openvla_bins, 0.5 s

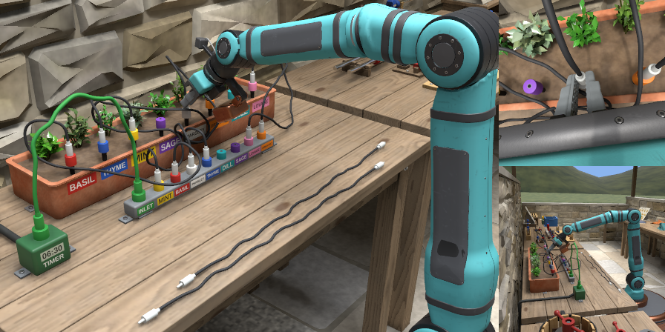R -154 -164 1575, -58 46 68, 56 -38 74, 12. Camera 1527, 1 -89 -46

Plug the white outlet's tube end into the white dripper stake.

129 125 126 128 127 129 52
